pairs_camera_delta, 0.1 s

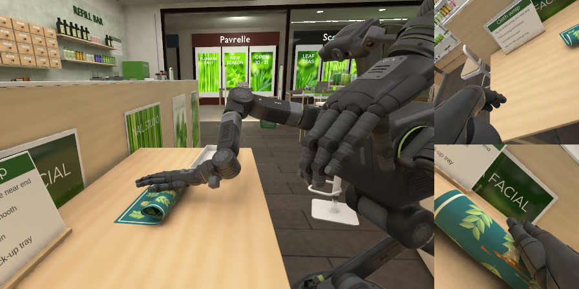R -154 179 725, -45 85 26, -89 -45 -6, 29, tips 55 104 74, 27 143 97, 4 153 102, -18 145 97, -40 122 85. L 170 29 310, 2 96 26, 98 -7 18, 96, tips 15 12 123, 21 -106 124, 4 -106 125, -13 -107 122, -28 -104 102. Base. Camera 350, -1 -96 -26

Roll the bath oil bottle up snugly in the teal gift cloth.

R: position x=-52 y=+0 z=+3 rotation rx=+0.0 ry=-0.2 rz=+0.2 grip=+1 thumb thumb_x=+1 thumb_y=-1 thumb_z=+1 index index_x=+1 index_y=+0 index_z=+0 middle middle_x=+0 middle_y=+0 middle_z=+0 ring ring_x=+0 ring_y=+0 ring_z=+0 little little_x=+0 little_y=+1 little_z=-1 | L: position x=+0 y=+0 z=+0 | base forward=+0 left=+0 turn_left=+0.0
